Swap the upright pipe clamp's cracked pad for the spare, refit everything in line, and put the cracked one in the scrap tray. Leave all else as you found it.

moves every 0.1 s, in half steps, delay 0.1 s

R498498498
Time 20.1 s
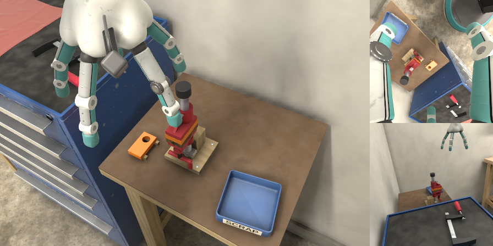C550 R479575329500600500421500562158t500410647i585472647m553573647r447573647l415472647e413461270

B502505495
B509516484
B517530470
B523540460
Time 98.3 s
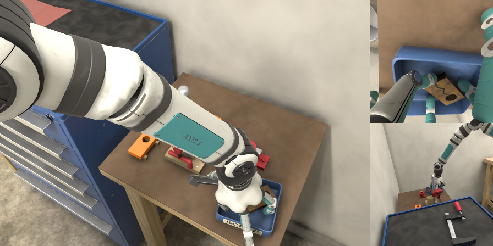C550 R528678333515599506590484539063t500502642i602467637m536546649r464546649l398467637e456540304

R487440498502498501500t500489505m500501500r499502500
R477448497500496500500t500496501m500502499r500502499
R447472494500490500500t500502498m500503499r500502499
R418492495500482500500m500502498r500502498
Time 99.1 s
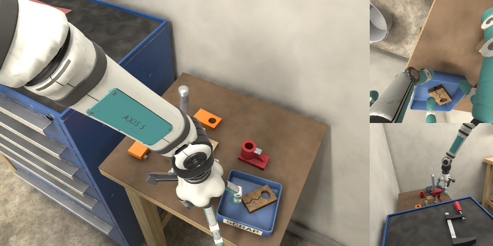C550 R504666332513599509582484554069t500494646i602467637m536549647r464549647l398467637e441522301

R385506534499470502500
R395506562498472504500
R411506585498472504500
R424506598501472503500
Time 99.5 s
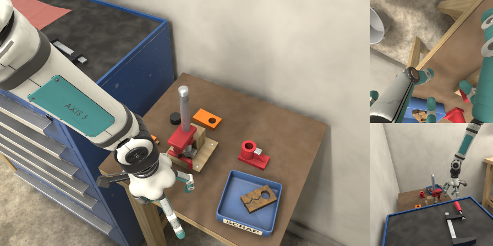C550 R479668339510599510569486571070t500494646i602467637m536549647r464549647l398467637e432516306

R431504602501474503500
R436504598499476502500
R448502577499480502500
R464502554502486501500
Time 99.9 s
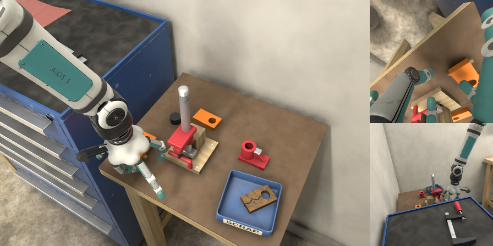C550 R463669361507599511554487583070t500494646i602467637m536549647r464549647l398467637e425518317

R482500527
hold
R501498498
hold
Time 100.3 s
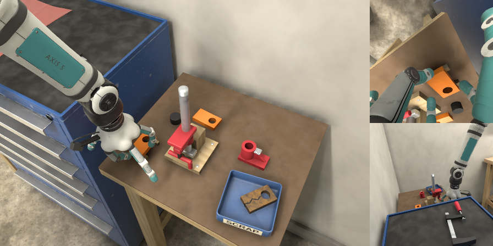C550 R458670368507599511548487586070t500494646i602467637m536549647r464549647l398467637e422519321

hold
hold
R502498496
hold
R502498496
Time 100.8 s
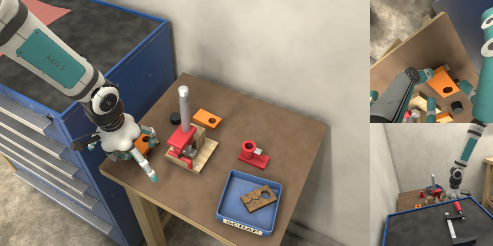C550 R458670368506599512549487586070t500494646i602467637m536549647r464549647l398467637e422519321

hold
hold
hold
R503512504500502500500
R504526509
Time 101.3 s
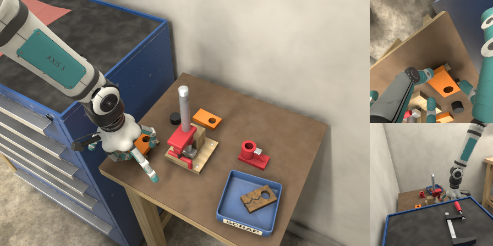C550 R458670368506599512549487586070t500494646i602467637m536549647r464549647l398467637e423519321

R504526509
R505518507
R502508501500502500500
R501502498
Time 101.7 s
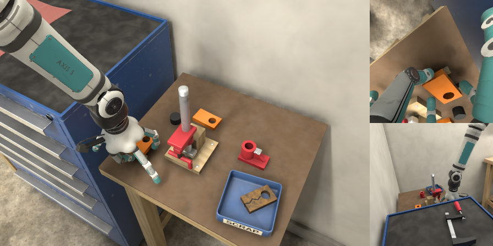C550 R459675370506599511549487586070t500494646i602467637m536549647r464549647l398467637e425523325

R501498498500500500500
hold
R499498497m493490500r507490500
Rm492488500r508489500
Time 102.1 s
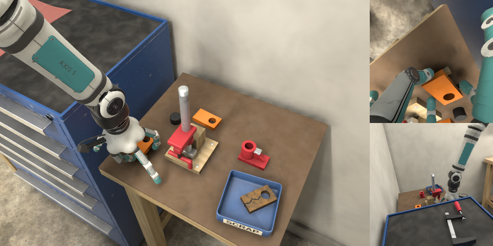C550 R459676371506599511550487586070t500493646i602467637m536549647r464549647l398467637e425524325

Rm492489500r508489500
Rm493490499r507490500
Rm492490499r507491500
Rt500501499m492490499r508491500
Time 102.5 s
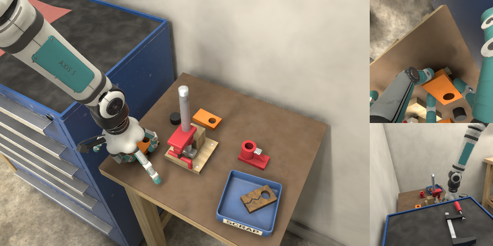C550 R459676371506599511550487586053t500493646i602467637m528538647r471539647l398467637e425524325

Rt500503497m490491498r509492499
Rt500505496m490493498
Rt500508494r508495498
Rt500509495
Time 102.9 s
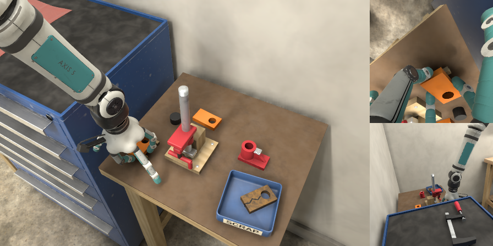C550 R459675371507599511550487586049t500491646i602467637m528534648r472535648l398467637e425524325

Rt500511495
hold
hold
R504474497
R506444496
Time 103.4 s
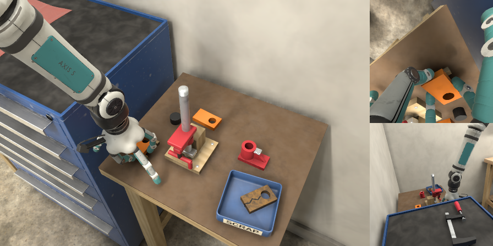C550 R459676370507599511550487586048t500494646i602467637m527535648r472535648l398467637e425524325

R513416491
R519396485
R518382487
R514376489
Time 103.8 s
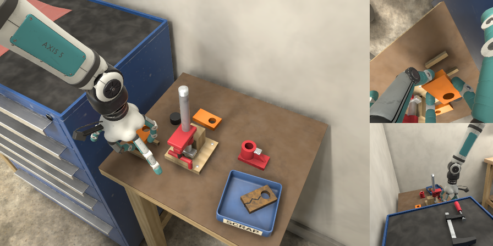C550 R462659369507599511550487586047t500495645i602467637m527535648r472536648l398467637e420514315

R511374492
R514376494499498502500
R530382490
R549390482
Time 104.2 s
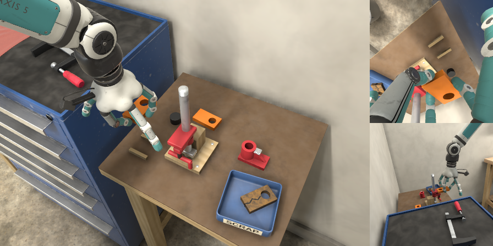C550 R465632368506599511549487586047t500495645i602467637m527535648r472536648l398467637e409505301

R566408475
R576426473
R571448475
R557468479
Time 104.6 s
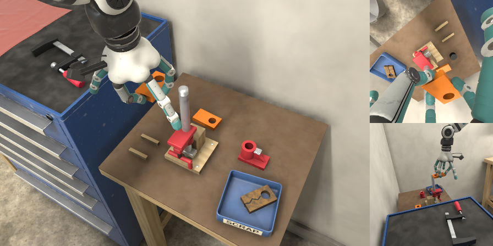C550 R478612363505599511549488586047t500495645i602467637m527535648r472536648l398467637e408503295

R544490484500500500500
R533506487
R518506491
hold
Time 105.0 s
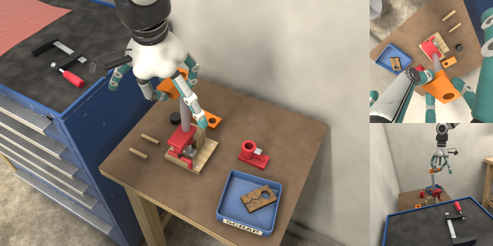C550 R489609360505599511549488586047t500495645i602467637m527535648r472536648l398467637e412504296

hold
hold
hold
hold
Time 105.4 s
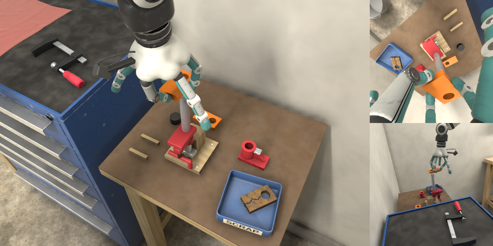C550 R489609360505599511549488586047t500495645i602467637m527535648r472536648l398467637e413504296

R498508495504500497500
R497516492507500495500
R497516492
R498514495504500497500
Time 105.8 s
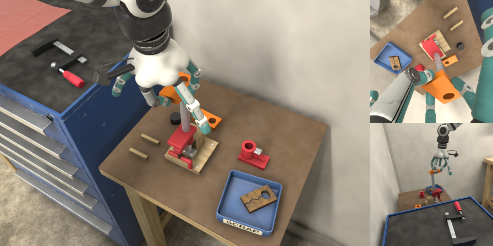C550 R489611359508599514549484586047t500495645i602467637m527535648r472536648l398467637e412504295

R499514497
R499512497
R499512497
R499510497
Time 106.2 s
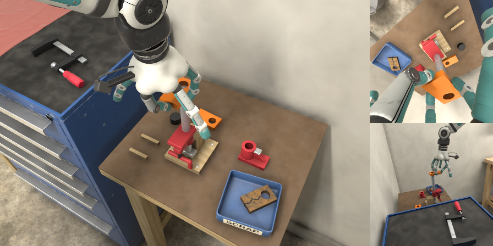C550 R489615359508599515549483586047t500495645i602467637m527535648r472536648l398467637e412504295

R499506497
hold
hold
hold
R501518498
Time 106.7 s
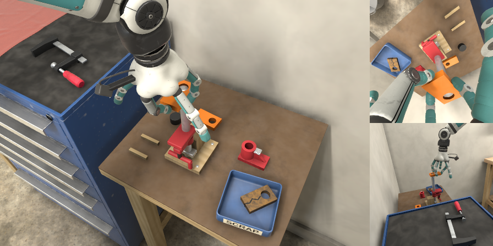C550 R489616359508599515549483586047t500495645i602467637m527535648r472536648l398467637e413504296

R501542498
R499558497
R499564497
R499566497
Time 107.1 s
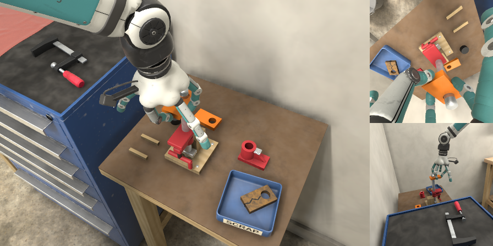C550 R489624359508599515549483586047t500495645i602467637m527535648r472535648l398467637e416506298

R499566497
R499566497
R499564497
R499550497
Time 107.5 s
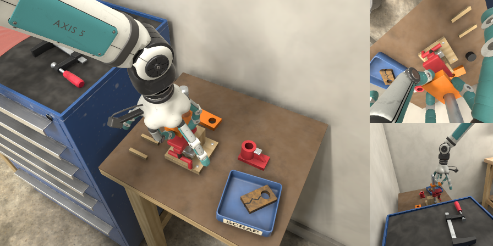C550 R489639359508599515549483586047t500496645i602467637m527535648r472535648l398467637e423510303

R499532497
R499514497
R499504497
hold
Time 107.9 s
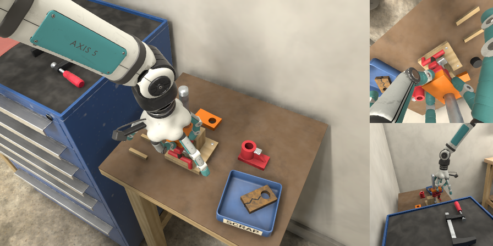C550 R489647359508599515549483586047t500496645i602467637m527535648r472535648l398467637e427513306

hold
Rt500497501m509512500r491512500
Rt500495502m510514501r490514501
Rt500493502m510514501r490514501
Rt500497501m509512499r493510499
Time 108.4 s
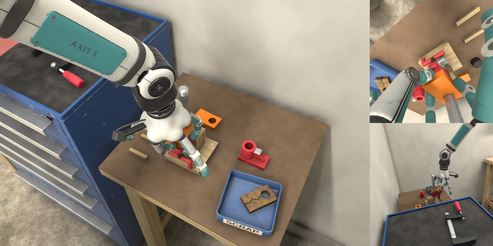C550 R489648359508599515549483586060t500494646i602467637m532542648r467543648l398467637e427513306

Rt500501499m502504498r499503498
Rt500504499m499501498r502500498
hold
hold
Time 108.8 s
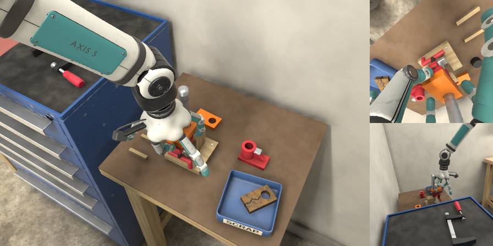C550 R489647359508599515549483586074t500492646i602467637m538551647r462550647l398467637e427513306

hold
hold
R496480494
R494456490
R496422491
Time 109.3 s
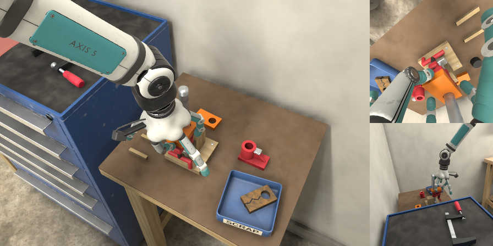C550 R489646359508599515549483586070t500494646i602467637m537550647r464549647l398467637e426513305

R498394495
R499376497
R501374503500502500500
R504392518499516502500
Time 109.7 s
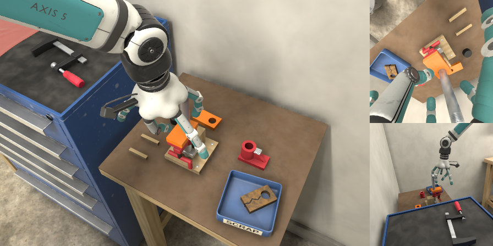C550 R488625358509598515549483586070t500494646i602467637m537550647r464549647l398467637e416506297

R508418538499534502500
R514462561496554503500
R518500576496568503500
R521522584498576504500
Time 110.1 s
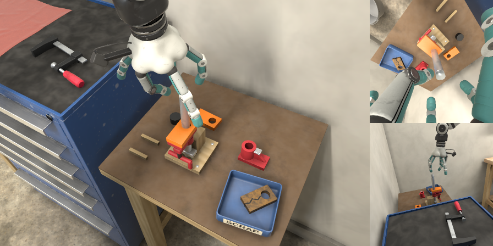C550 R490607366511599511568484571070t500494646i602467637m537550647r464549647l398467637e413505298

R520526586501578503500
R518528585501578503500
R519528583500580504500
R521528584500580504500
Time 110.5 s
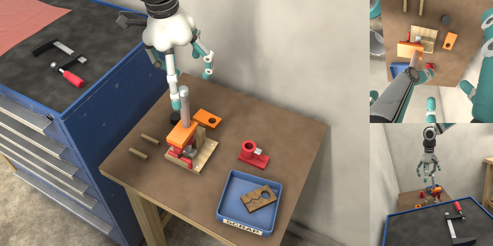C550 R495613385512599503597487522070t500494646i602467637m537550647r464549647l398467637e422514313

R521530584503578504500
R519540579504572502500
R517554569504566502500
R513580549502548501500
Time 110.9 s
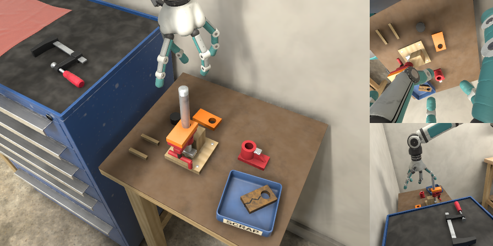C550 R499621403509600496593490465070t500494646i602467637m537550647r464549647l398467637e431531329

R508604529502528501500
R504620511503512499500
R502626501503504499500
R499626497
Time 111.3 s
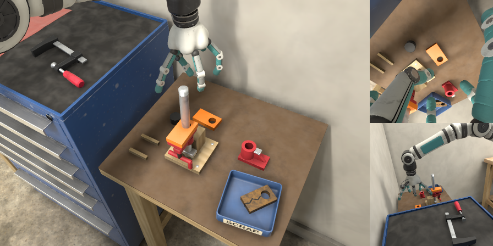C550 R501643411507600495582491443070t500494646i602467637m537550647r464549647l398467637e436548338

R499618497
R499592497
R500564496
R500530496
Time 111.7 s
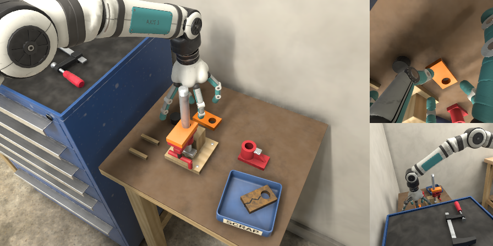C550 R501668411507600495581492442070t500494646i602467637m537550647r464549647l398467637e439561342

R499508497
hold
hold
R502512496
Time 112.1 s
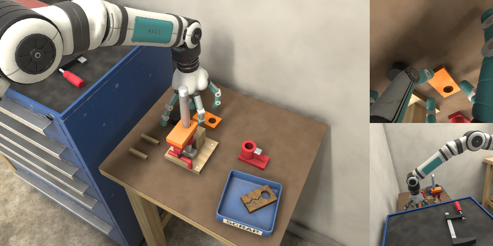C550 R501672411507600495581492442070t500494646i602467637m537550647r464549647l398467637e440564342

R505524494
R506526492
R506516492
R504508493
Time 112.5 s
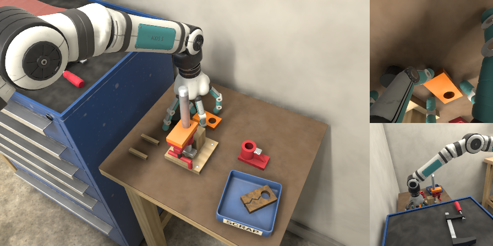C550 R502677410507600495581492443070t500494646i602467637m537550647r464549647l398467637e441567343

hold
hold
Rm491488500r509489500
Rt500499500m491489500
Rm492489500r508489500
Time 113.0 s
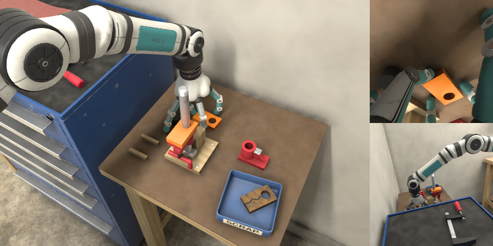C550 R502678410507600495581492443067t500494646i602467637m535548647r465548647l398467637e441567343

Rt500498500m493490500r507490500
Rt500498501m493490500r507490500
Rt500497502m493491500r507491500
Rm493495499r507494499
